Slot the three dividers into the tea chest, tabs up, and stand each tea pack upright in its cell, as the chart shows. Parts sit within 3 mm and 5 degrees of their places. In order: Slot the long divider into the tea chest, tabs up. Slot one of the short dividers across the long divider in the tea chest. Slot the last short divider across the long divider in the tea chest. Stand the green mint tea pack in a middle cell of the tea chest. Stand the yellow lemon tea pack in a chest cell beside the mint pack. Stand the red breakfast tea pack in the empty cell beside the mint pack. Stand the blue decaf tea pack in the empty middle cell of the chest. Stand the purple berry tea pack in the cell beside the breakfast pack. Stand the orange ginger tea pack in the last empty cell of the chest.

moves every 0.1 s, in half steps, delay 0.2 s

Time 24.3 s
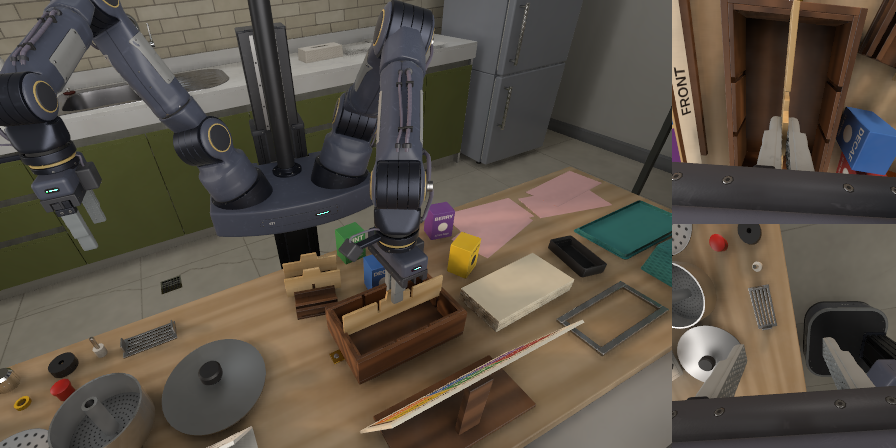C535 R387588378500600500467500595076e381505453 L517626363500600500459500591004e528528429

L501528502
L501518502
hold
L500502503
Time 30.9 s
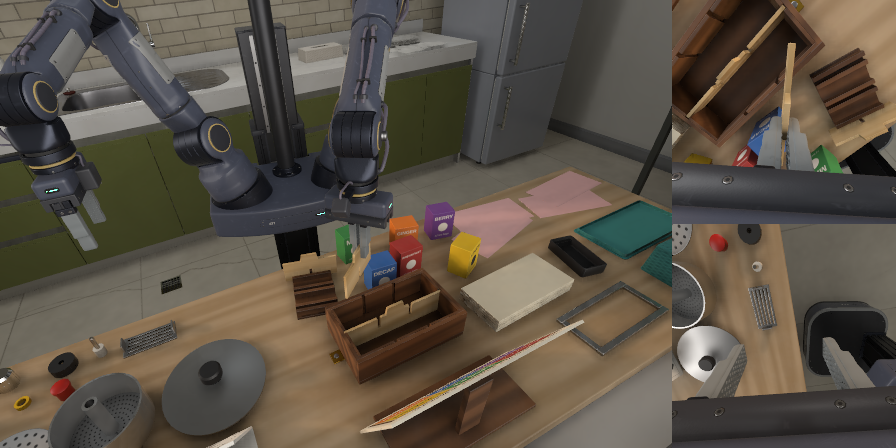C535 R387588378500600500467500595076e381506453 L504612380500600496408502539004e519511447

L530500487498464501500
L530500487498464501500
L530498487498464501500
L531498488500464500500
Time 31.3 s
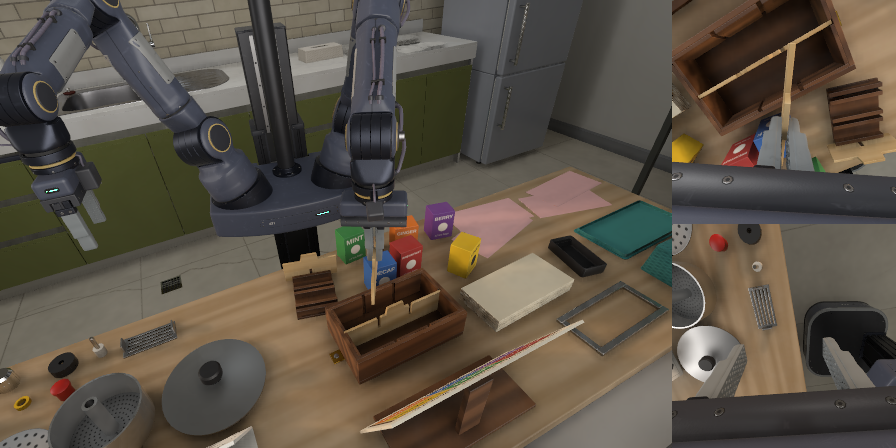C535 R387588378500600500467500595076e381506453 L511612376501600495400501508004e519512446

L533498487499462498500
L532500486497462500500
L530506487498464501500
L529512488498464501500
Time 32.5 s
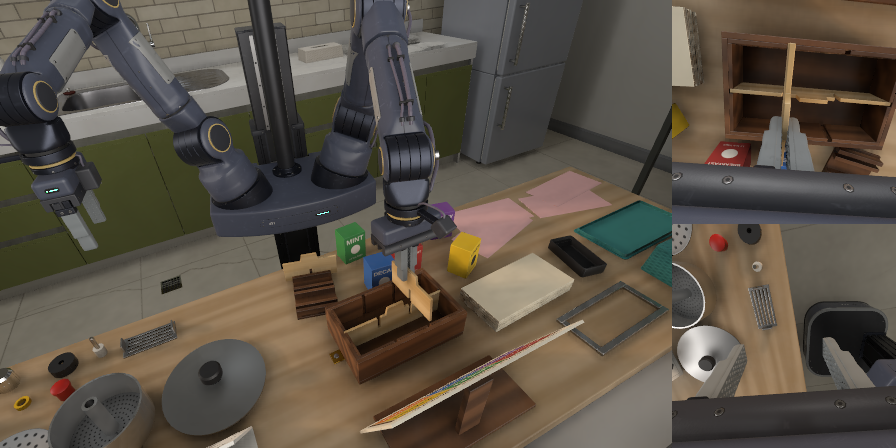C535 R387588378500600500467500595076e381506453 L523618371503600494409500459004e518517439

L500510503501498502500
L501508502
L501506502
L502504503500502500500
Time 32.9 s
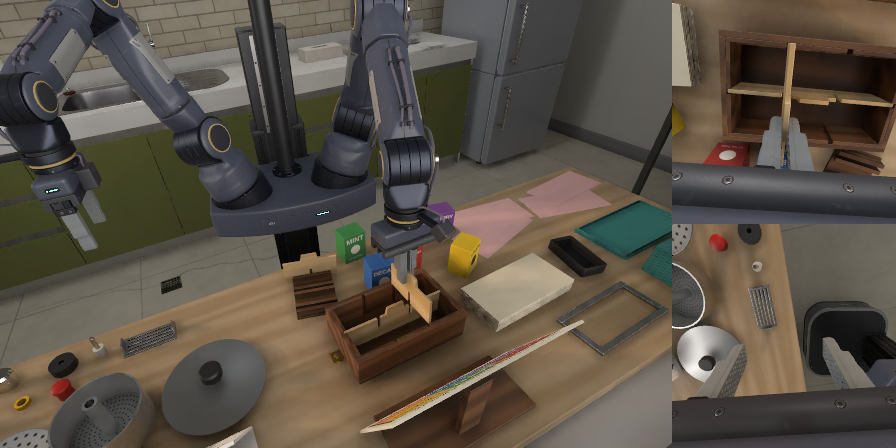C535 R387588378500600500467500595076e381506453 L523621371502600495409500458004e518517438

L501502504
L499502506
L498504504
hold
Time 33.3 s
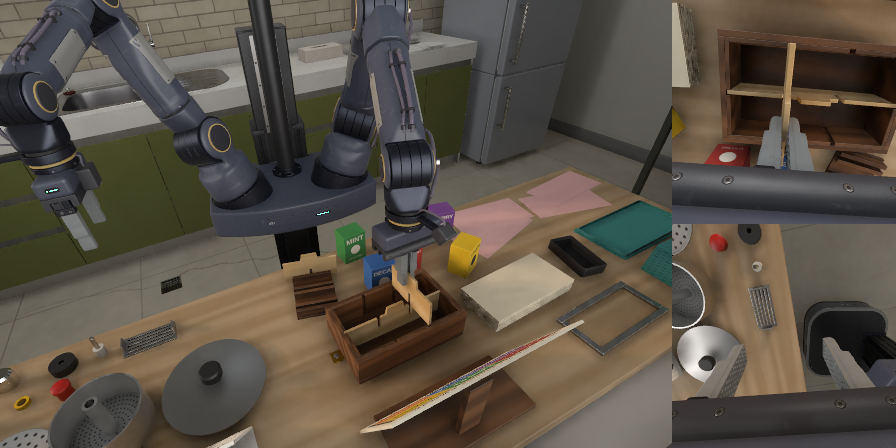C535 R387588378500600500467500595076e381506453 L523622371502600495409500459004e518518438

L500504503501500502500
L501504502504498502500
L503506500505498504500
L503506500508500504500
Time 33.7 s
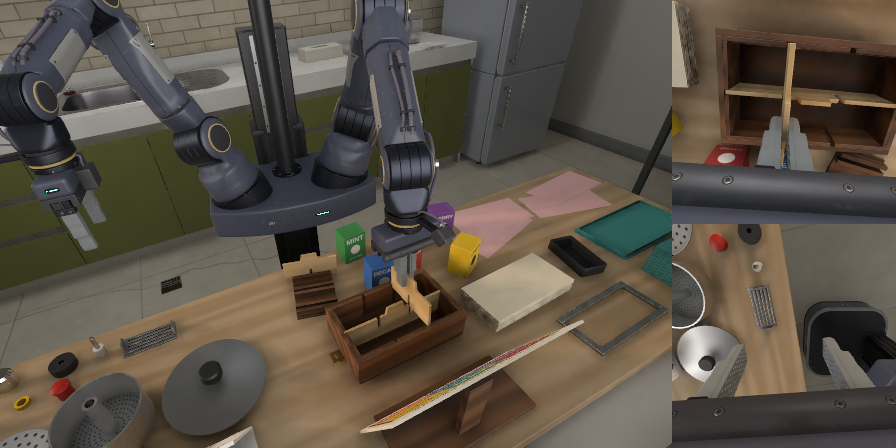C535 R387588378500600500467500595076e381506453 L523622371502600495409500459004e518518438

L501504502
hold
hold
hold
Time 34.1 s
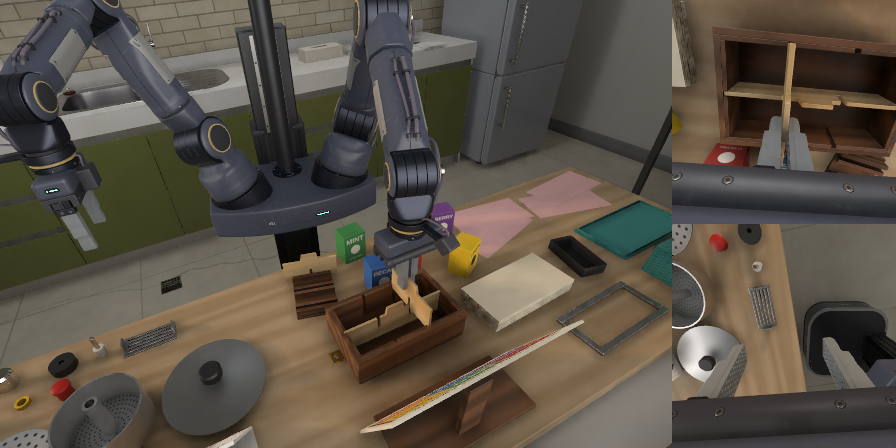C535 R387588378500600500467500595076e381506453 L523624370500600500409500458004e519520435

L501518502
L500536500
L500544500
L501538502
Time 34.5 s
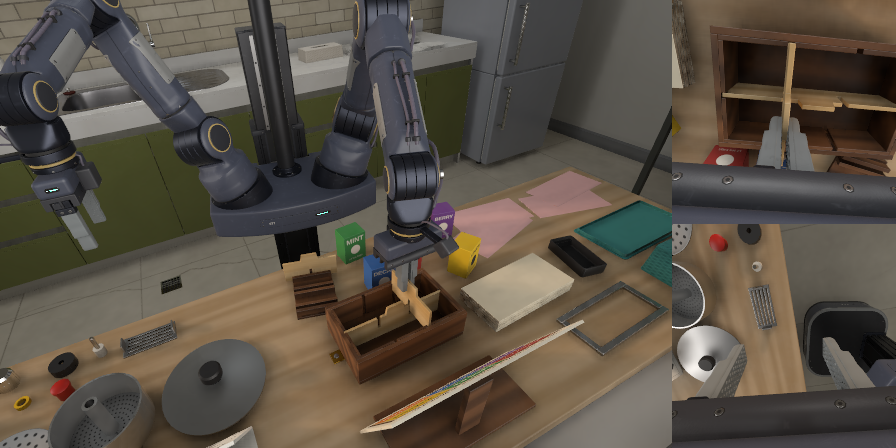C535 R387588378500600500467500595076e381506453 L523628370500600500409500458004e519522433

L501530502
L501518502
L501508502
hold
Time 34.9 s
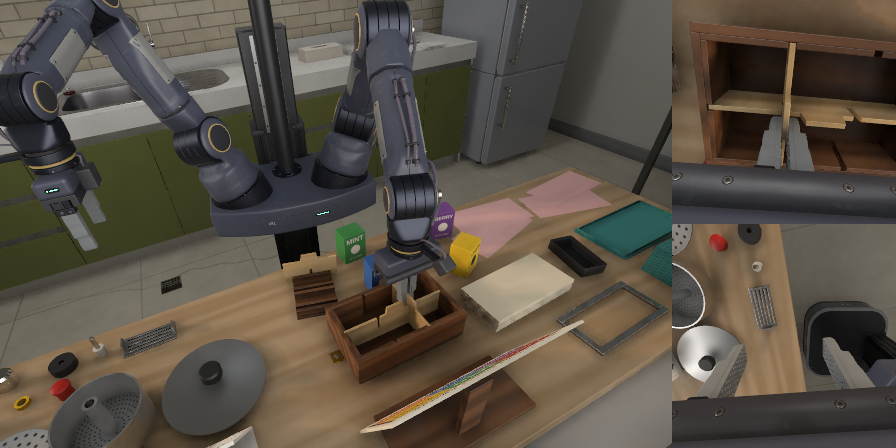C535 R387588378500600500467500595076e381506453 L523634370500600500409500458004e519525430

hold
L501504502500502500516
hold
L501504502500500500500
hold
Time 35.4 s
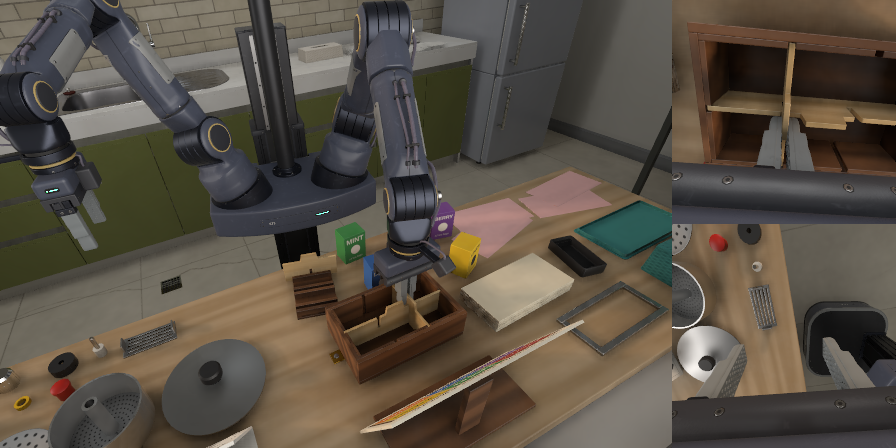C535 R387588378500600500467500595076e381506453 L523634370500600500409500459004e519525430

L501494502
L500470503
L496444505500498500500
L483430513500486500500
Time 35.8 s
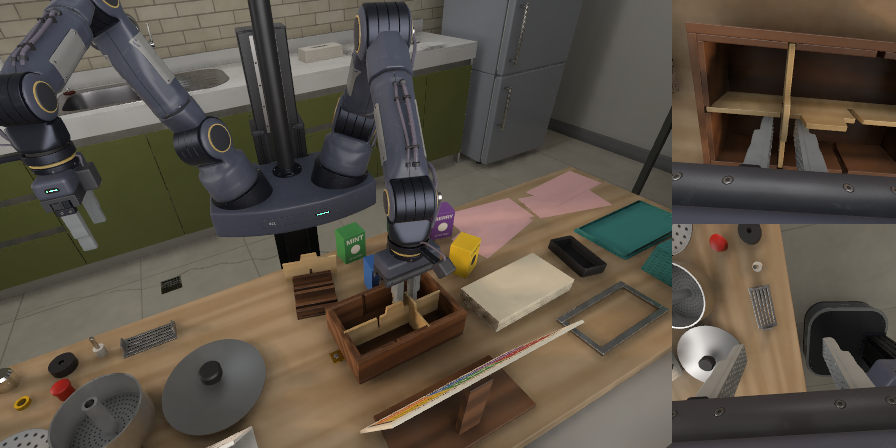C535 R387588378500600500467500595076e381506453 L523634370500600500409500459020e519525430

L467432523500476500500
L455452530500468500500
L450474533500464500510
L448490535500464500500e460482523
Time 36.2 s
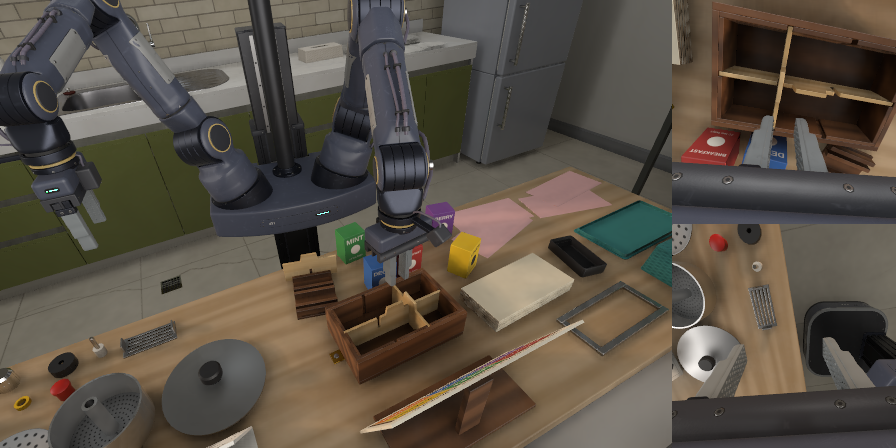C535 R387588378500600500467500595076e381506453 L517619374500600500417500445020e515516439

L450496533500464500500e459484522
L451500535501462502500
L451500535501462502500
L448498535500464500500
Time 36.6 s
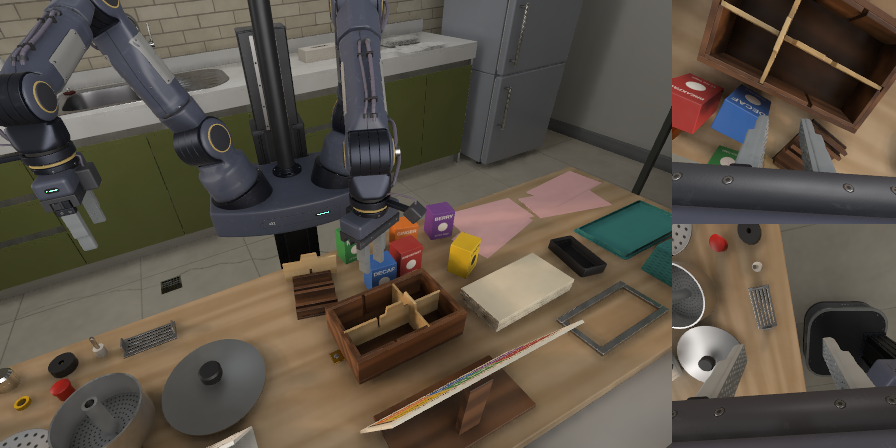C535 R387588378500600500467500595076e381506453 L507618380501600500433500426030e508513443

L450498533500464500500
L450498533500464500500
L451500535500464500500
L451500535500464500500
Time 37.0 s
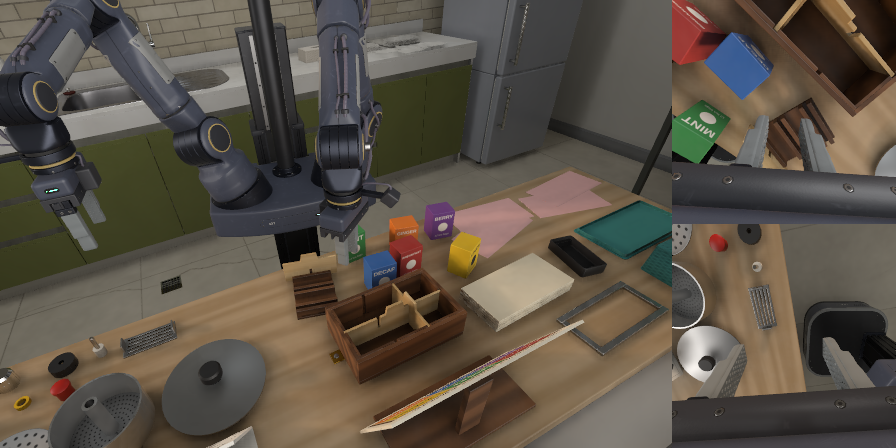C535 R387588378500600500467500595076e381506453 L494618389500600500459500409030e499510449

L450498533500464500500
L450498533500464500500
L450500533498464501500
L450500533498464501500
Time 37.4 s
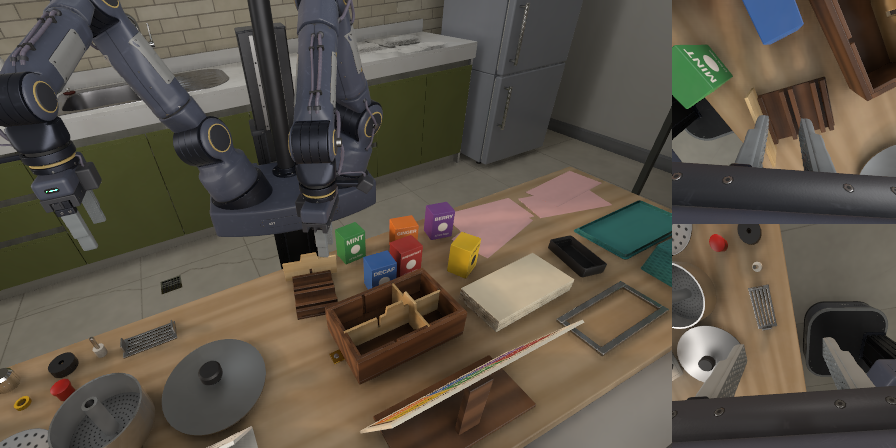C535 R387588378500600500467500595076e381506453 L483618396501600500486500401030e490509455

L453500534501464502500
L464512528501472502500
L475522520500480500500
L486516511500490500500
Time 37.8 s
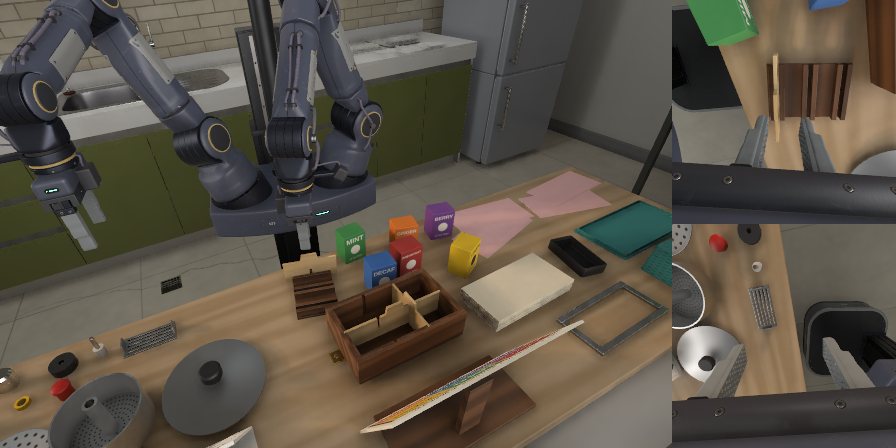C535 R387588378500600500467500595076e381506453 L474619402500600500509500400030e485509460

hold
L501500502
hold
L501502502
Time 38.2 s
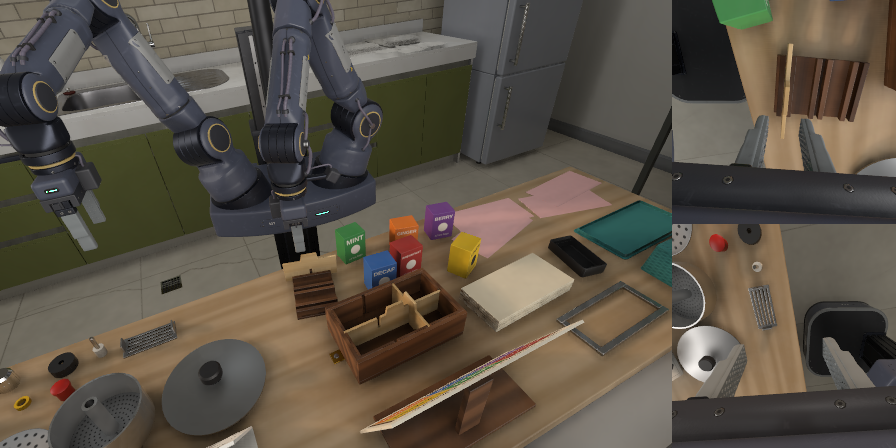C535 R387588378500600500467500595076e381506453 L471622403500600500516500401030e481510460

L501518502
L501538502
L500552500500498500500
L500552500498498501470
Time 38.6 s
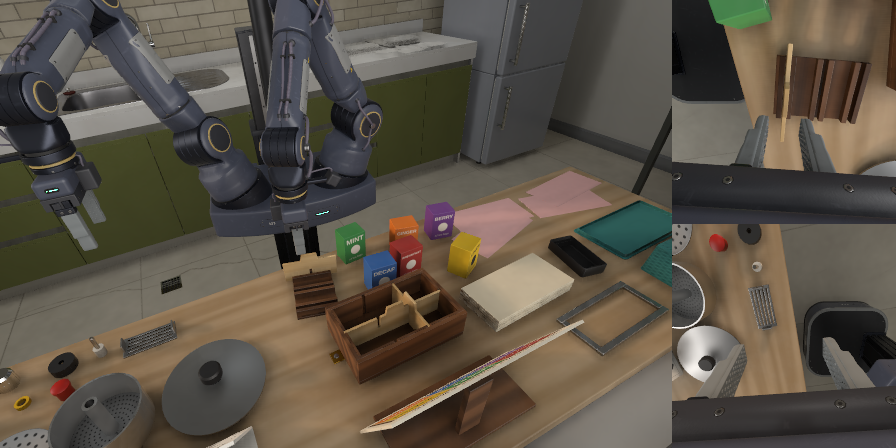C535 R387588378500600500467500595076e381506453 L471626403500600500516500401030e480511457

L501538502
L502520503
L502508503
hold
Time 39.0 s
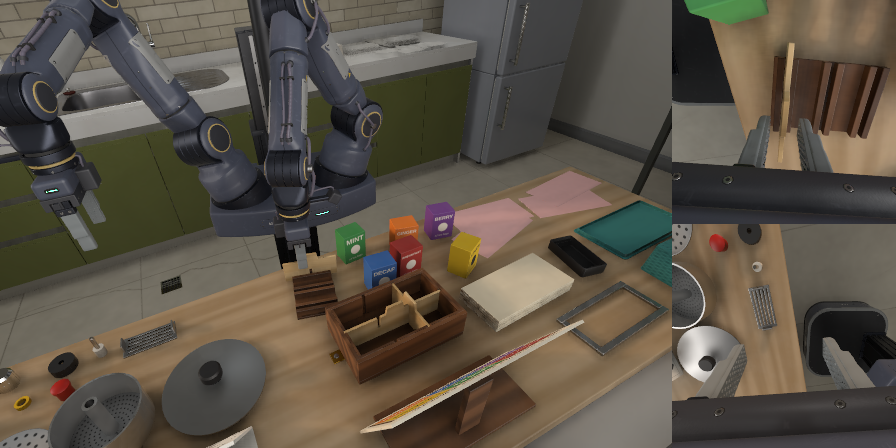C535 R387588378500600500467500595076e381506453 L471635403500600500517500401012e477515452

hold
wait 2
L501474502
L501444502500502500500
L505420496500506500500
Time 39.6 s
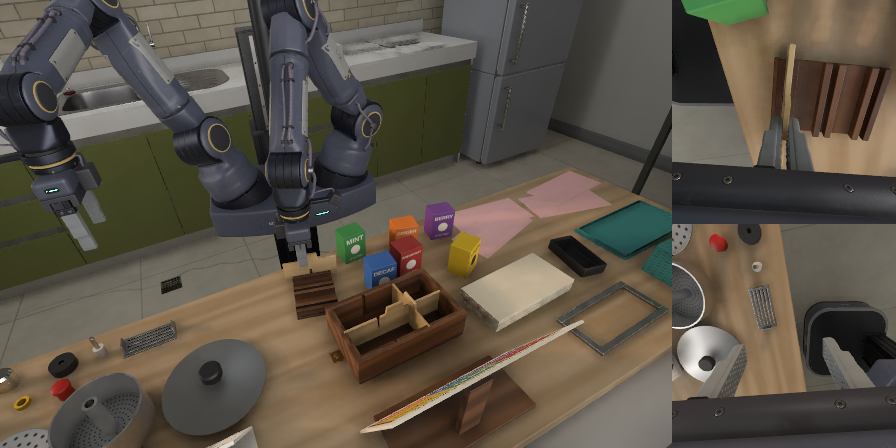C535 R387588378500600500467500595076e381506453 L471635403500600500517500401004e478514453

L513410490500512497500
L524426479500522497500
L531448468499530498500
L536470465499534498500
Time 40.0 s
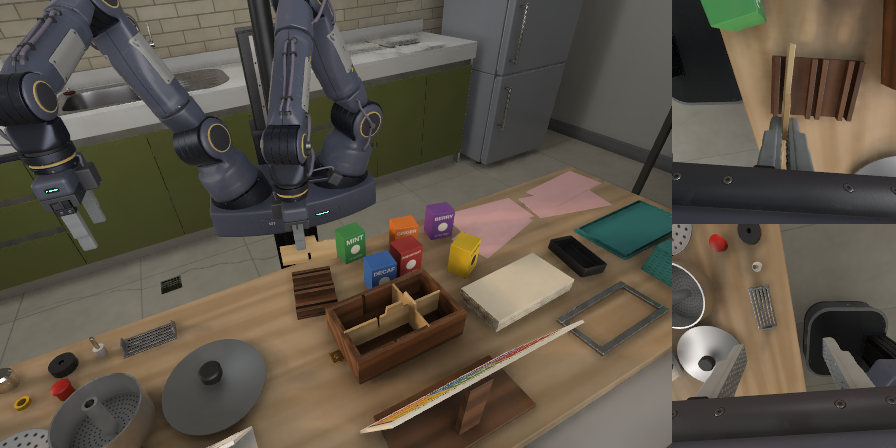C535 R387588378500600500467500595076e381506453 L472620402500600500512500401004e482509460

L536484465499536498500
L536492465499536498500
L536496465499534498500
L536498465499534498500
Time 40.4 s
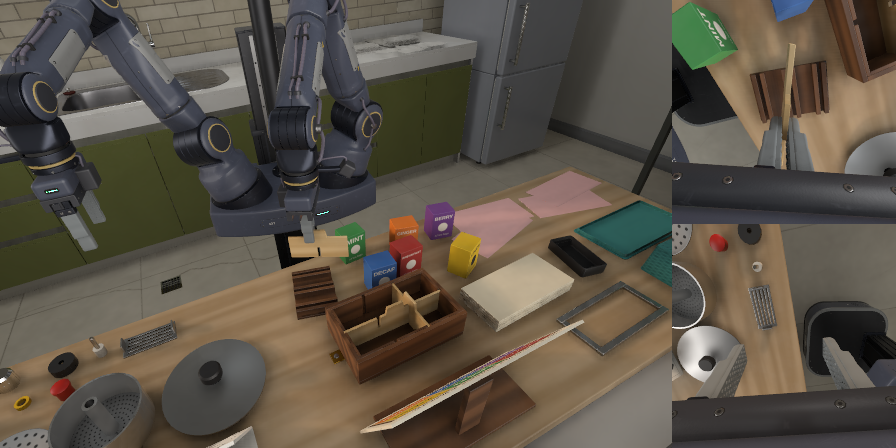C535 R387588378500600500467500595076e381506453 L480612393501600499484499401004e491508456

L536498465499536498500
L536500465499536498500
L534500466499536498500
L534498466499534498500
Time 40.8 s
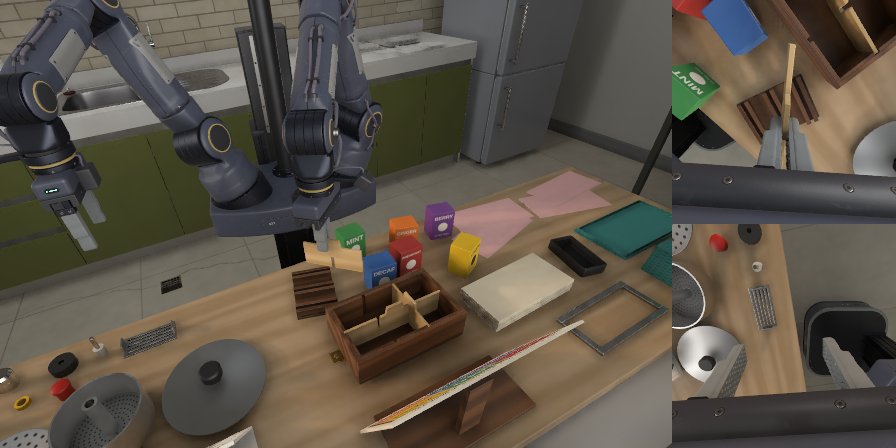C535 R387588378500600500467500595076e381506453 L488612385502600498458499409004e496510450

L538498464499536498500
L536500465499536498500
L536500465499536498500
L535498463499536498500
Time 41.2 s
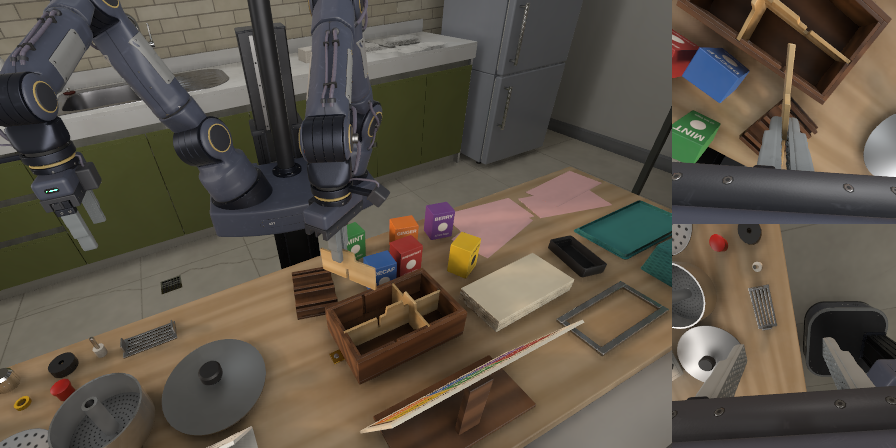C535 R387588378500600500467500595076e381506453 L494612378502600497438499422004e500512446

L536498465499534498500
L536504465499534498500
L534512466499534498500
L525526476499526498500
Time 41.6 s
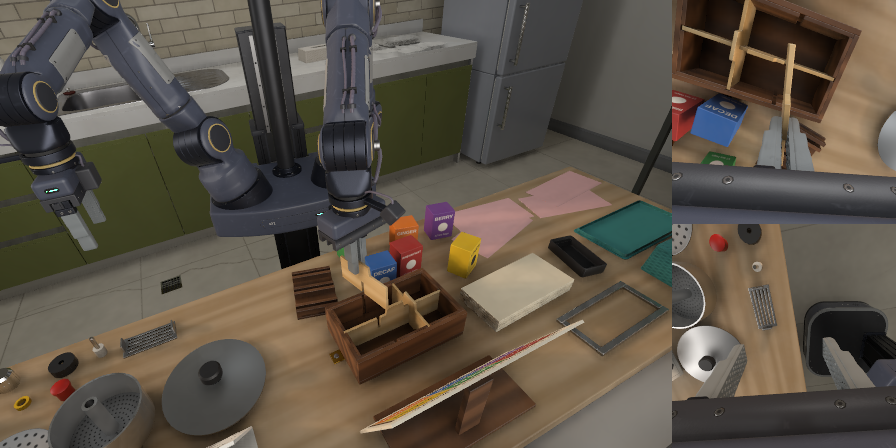C535 R387588378500600500467500595076e381506453 L503612368503600496417500444004e507517439

L513536487500514500500
L508524497500506500500
hold
hold
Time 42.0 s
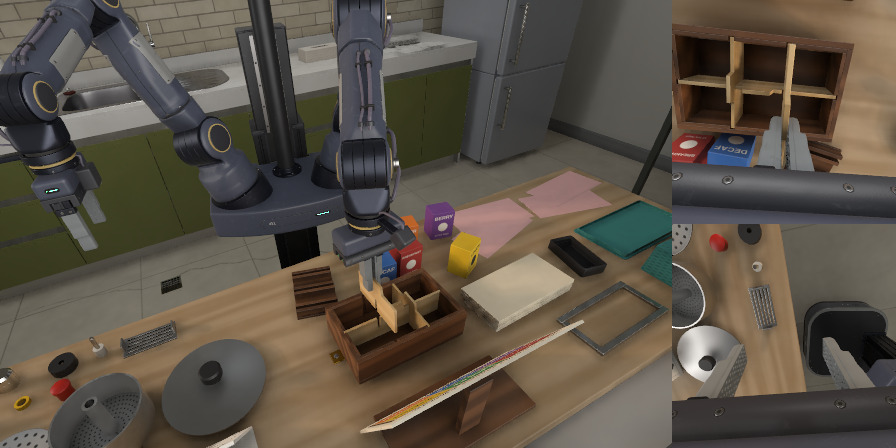C535 R387588378500600500467500595076e381506453 L507618363503600496409501459004e509521434

L500498503
hold
hold
L500504503498500501500
L501508504
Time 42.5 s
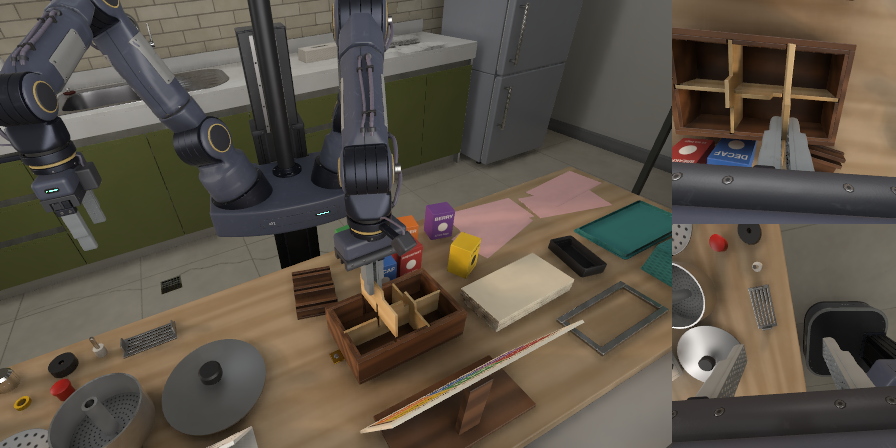C535 R387588378500600500467500595076e381506453 L507618363503600495409501459004e509520434

L502510503
L501508502500498500500
L501506502501500502500
L501502502
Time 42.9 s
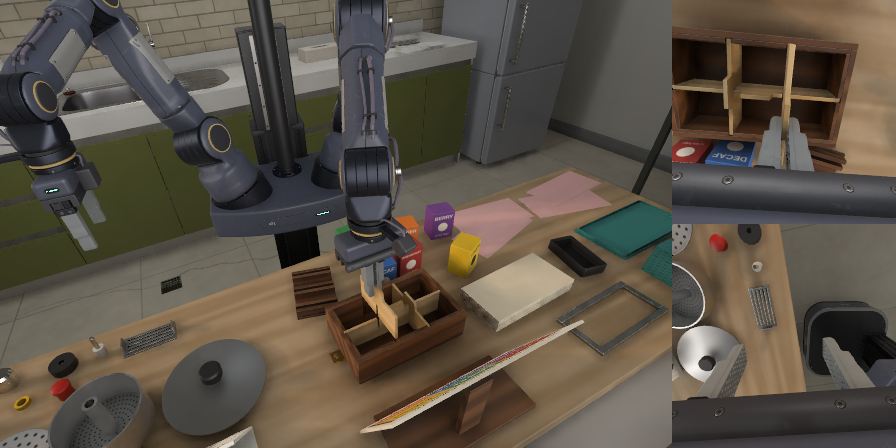C535 R387588378500600500467500595076e381506453 L507620363502600495409500459004e510521434

L501502504
L499502506499500498500
L498502504
L500502503501500502500
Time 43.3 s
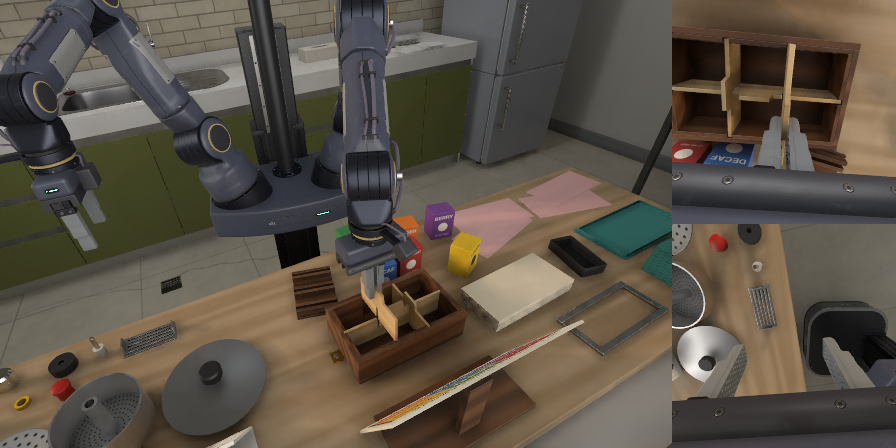C535 R387588378500600500467500595076e381506453 L507621363502600496409500459004e510521433

L501504502
L501504502502498503500
L503506500505498504500
L502508499508500504500
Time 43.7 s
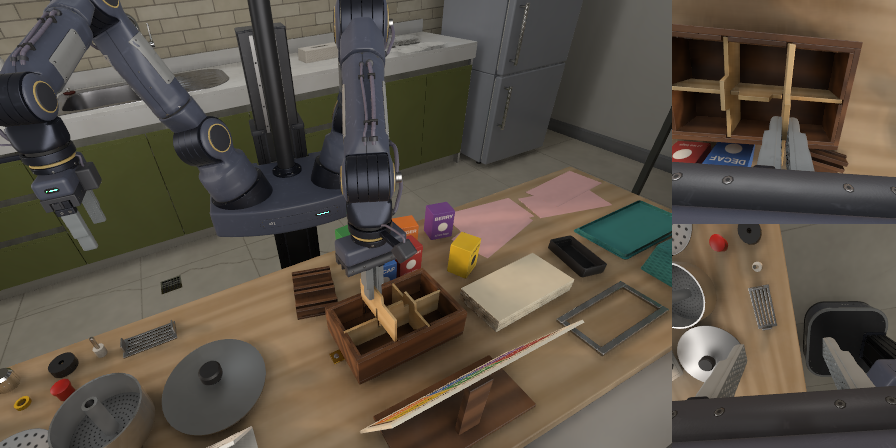C535 R387588378500600500467500595076e381506453 L507622363501600496409500459004e510522432

hold
hold
hold
L501516502
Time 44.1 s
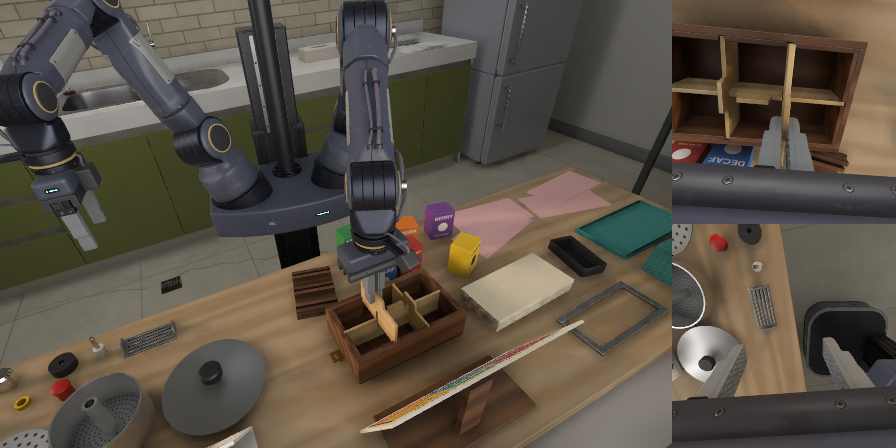C535 R387588378500600500467500595076e381506453 L508624363500600500409500459004e510524430

L501536502
L503544500
L503540500
L501528502
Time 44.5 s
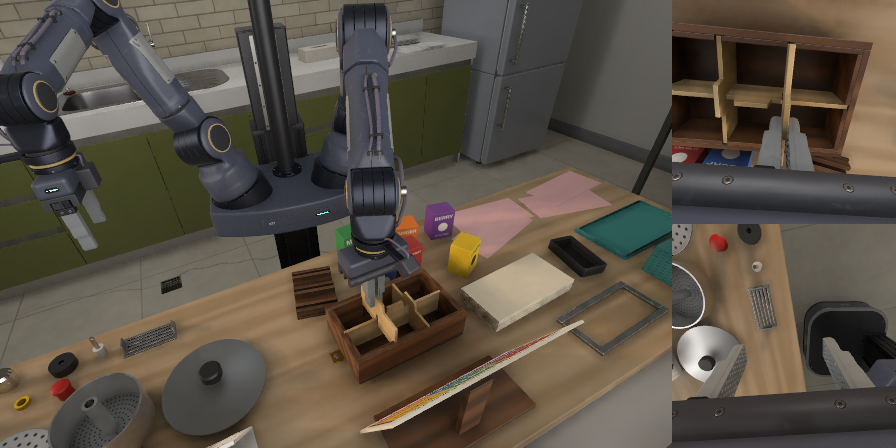C535 R387588378500600500467500595076e381506453 L508629363500600500409500458004e510527428

L501520502499500498500
hold
hold
hold
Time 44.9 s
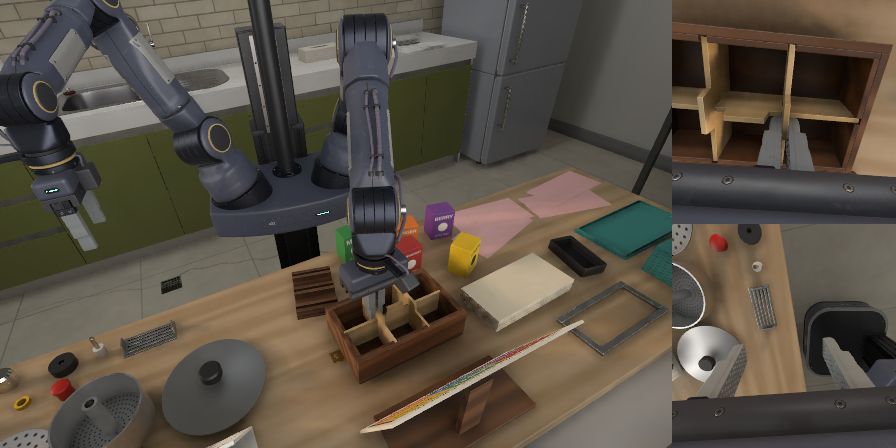C535 R387588378500600500467500595076e381506453 L508634363500600500409500458004e510529426

L500502503500500500516
hold
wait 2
L502502503
hold
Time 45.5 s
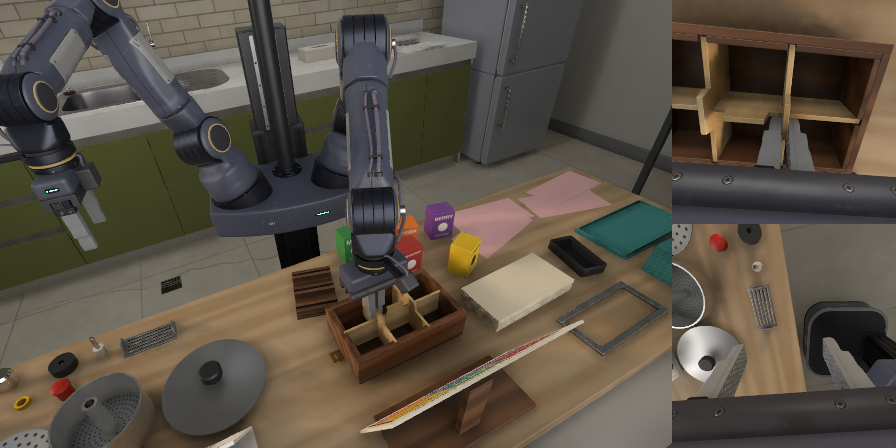C535 R387588378500600500467500595076e381506453 L508634363500600500409500459018e510529426

L501484502
L500458503
L498436517
L496424541
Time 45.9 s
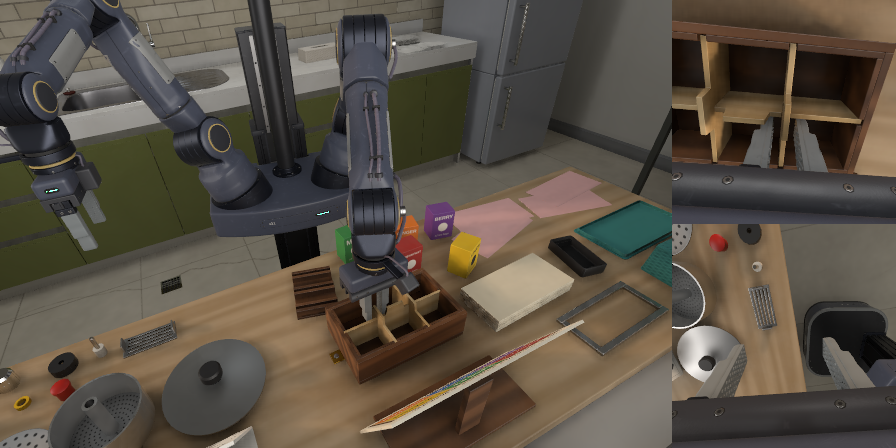C535 R387588378500600500467500595076e381506453 L508634363500600500409500458020e510528426

L492436569500498500540e497440565
L488468590500498500540
L484490601500498500540
L486498607500498500540
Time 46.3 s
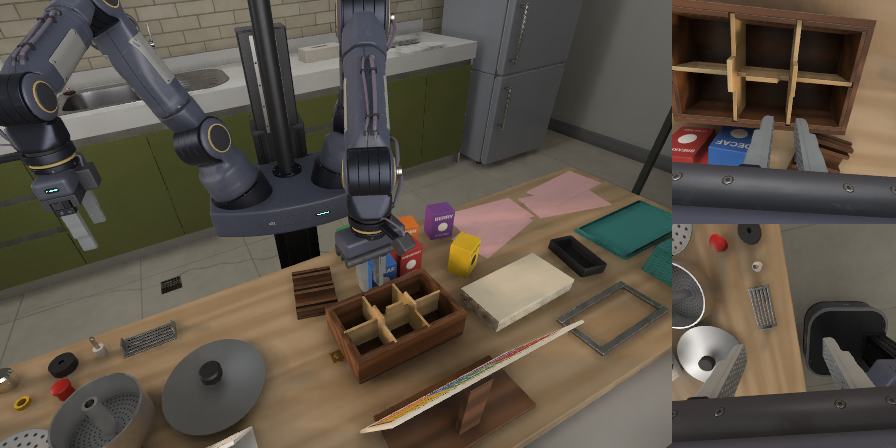C535 R387588378500600500467500595076e381505453 L507620371500600500409500458020e510518437

L486498607500496500540
L485498608503496500540
L484498603503498500533
L486500604500498500500
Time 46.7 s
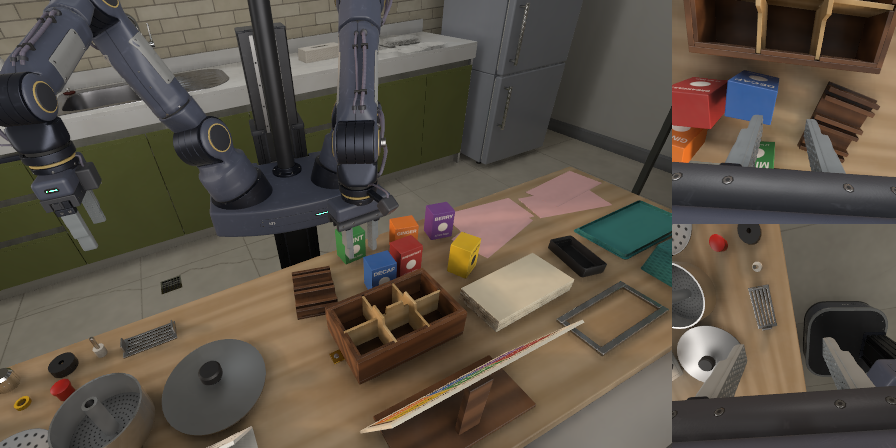C535 R387588378500600500467500595076e381505453 L503618396500600499410500456056e512506456

L488500595
L490502573500498500500
L494504548
L499502521
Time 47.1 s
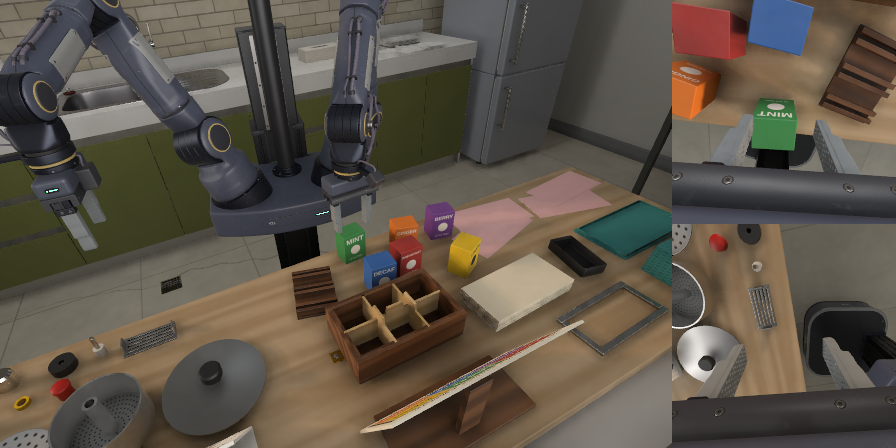C535 R387588378500600500467500595076e381506453 L500619415500600499411500455065e514502467

hold
hold
hold
hold
hold
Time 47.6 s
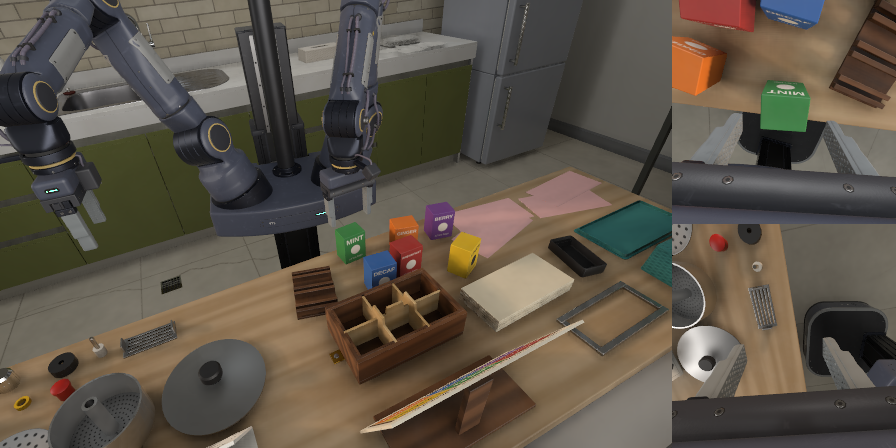C535 R387588378500600500467500595076e381506452 L499619421500600500411500454081e515501471

L498516501
L498536501503500500500
L500548503
L501548502500498500460
L501538502498498501460
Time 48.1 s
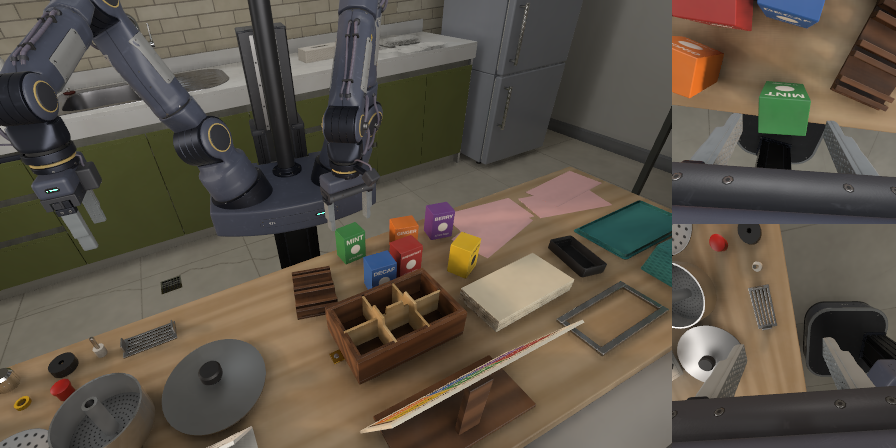C535 R387588378500600500467500595076e381506453 L499623421500600501411500454081e513502466

L500520503498500501460
L500508503
L501502502500500500460
L501498502500500500460
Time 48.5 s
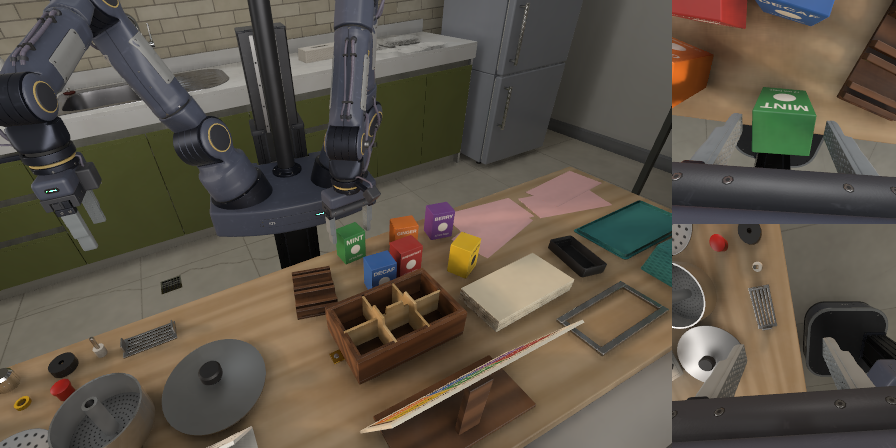C535 R387588378500600500467500595076e381505453 L499631421500600501412500453076e510505459

L501498502500500500490
L501500502500500500490
L501500502500500500490
hold
hold
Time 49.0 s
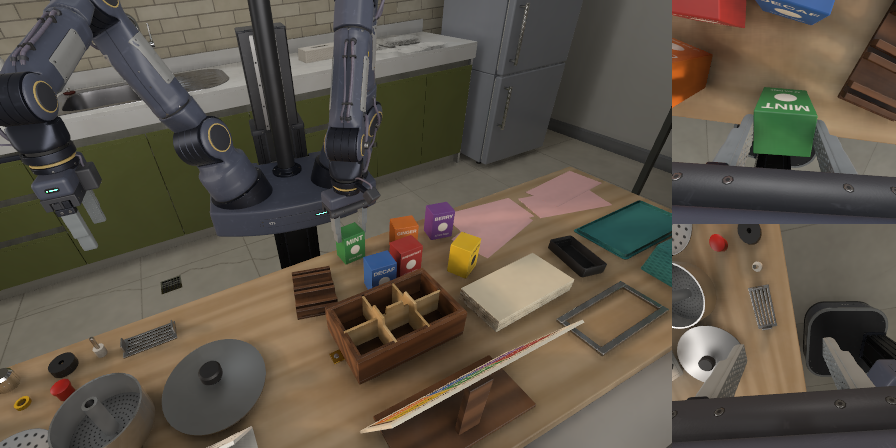C535 R387588378500600500467500595076e381505453 L499632421500600501411500454056e510505458

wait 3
L501472502
L501442502
L502416499
L504404492
L512410470
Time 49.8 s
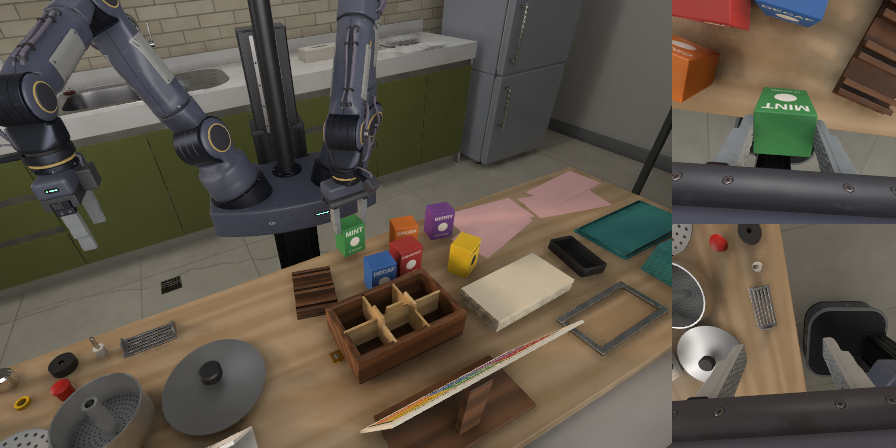C535 R387588378500600500467500595076e381505453 L499623421500600501411500454056e513503464

L520426444500502500500
L528450418
L532476407500502500500
L534492400499504498500
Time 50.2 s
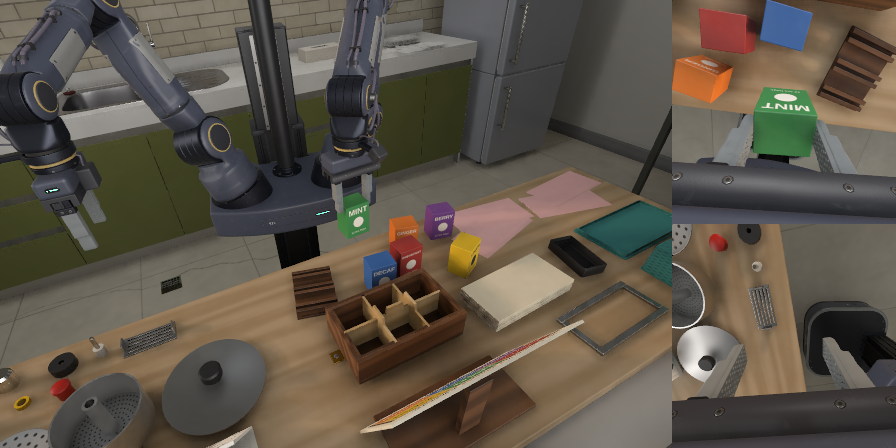C535 R387588378500600500467500595076e381506452 L503604409499600501411500454056e518501472

L534498400e476524423
L534500403e479530423
L534498403500502500500
L534498400500504500500
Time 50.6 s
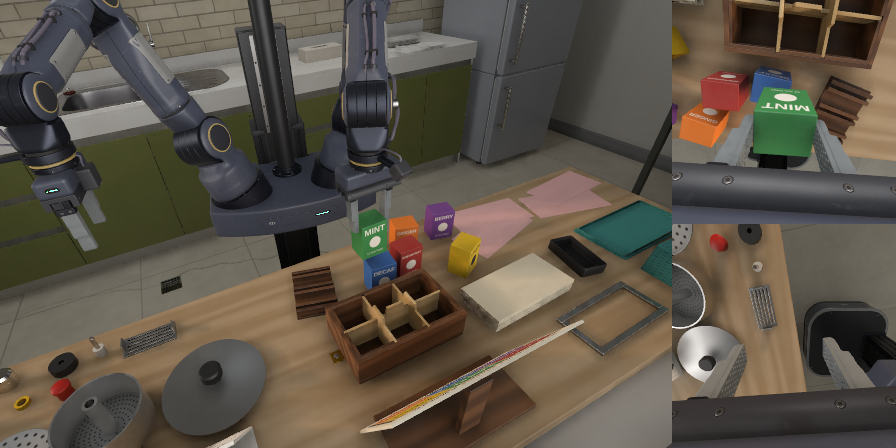C535 R387588378500600500467500595076e381506453 L510603387500600501410500456056e514507455

L534500400
L536502402497502500500
L533508409497502500500
L522524437
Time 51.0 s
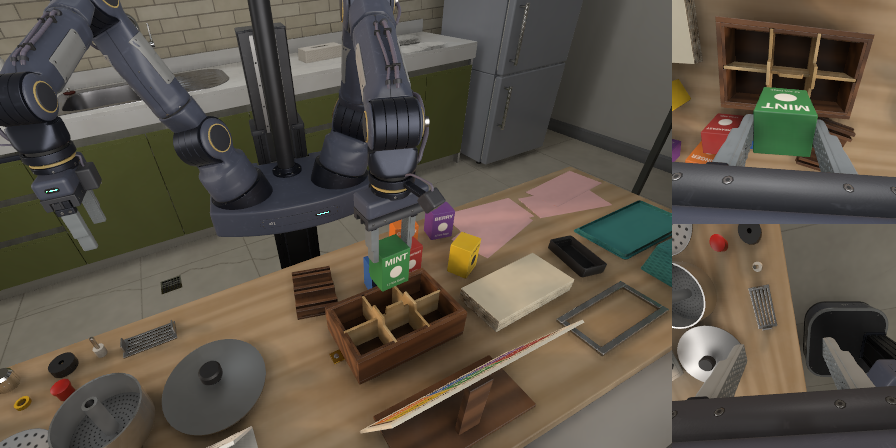C535 R387588378500600500467500595076e381506453 L516603368500600502409501458056e513514442

L512538466
L504526489
L502508499498502501500
hold
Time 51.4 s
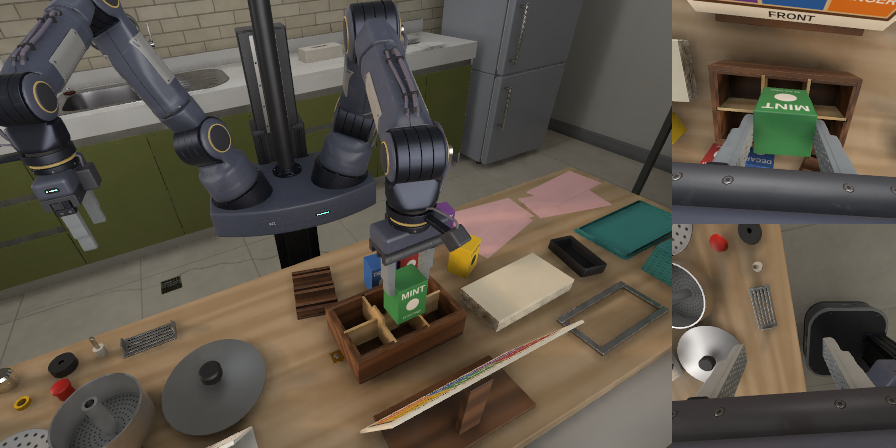C535 R387588378500600500467500595076e381506453 L521609356500600501409500458056e514525430

hold
L501518504499498498500
L499538506
L499554506
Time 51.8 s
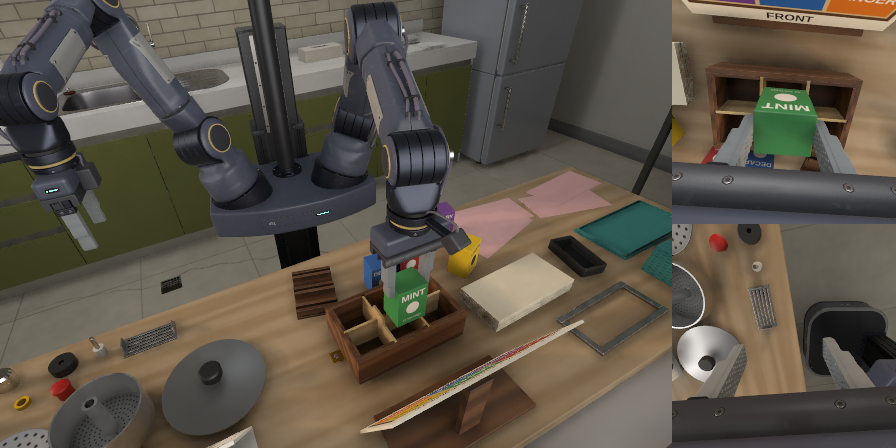C535 R387588378500600500467500595076e381506453 L521610355500600500409500459056e514525429

L501560504
L501556504
L500542503
L500530503
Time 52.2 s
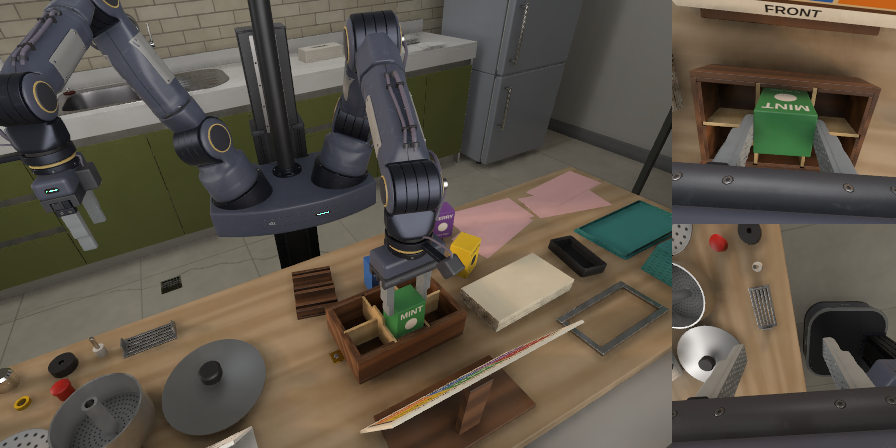C535 R387588378500600500467500595076e381506453 L520624356500600500409500458056e514529426

L501518502
L501508502
hold
hold
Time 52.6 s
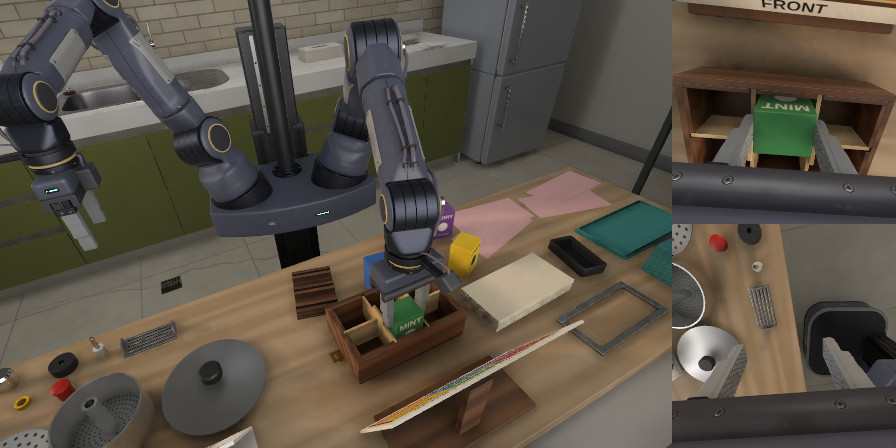C535 R387588378500600500467500595076e381506453 L520628356500600500409500458056e514531424

L501498502499500498510
L501498502499500498509
hold
hold
L500494503
